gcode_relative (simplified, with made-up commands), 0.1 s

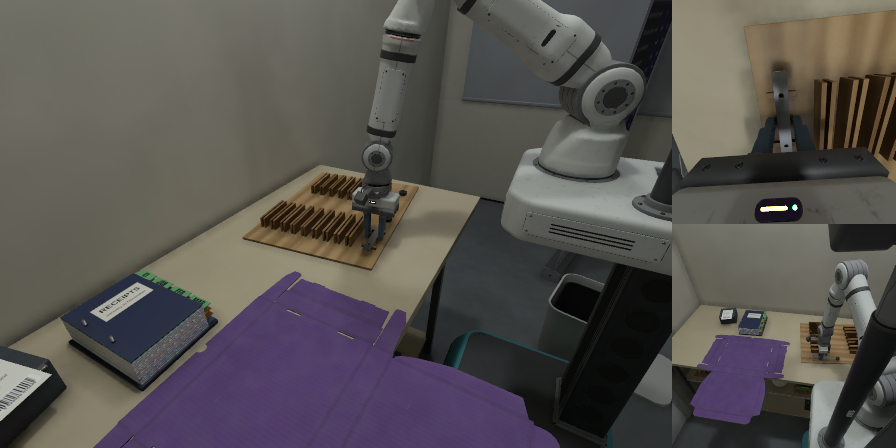R 462 172 27, 1 1 -100, 99 12 1, 26. Base. Camera 125 904 535, 46 -73 -51, -86 -51 -3

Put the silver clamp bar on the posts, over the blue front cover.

G91 G1 X-0.3 Y-0.1 Z0.2 A0.0 B0.0 C0.0 S0.3
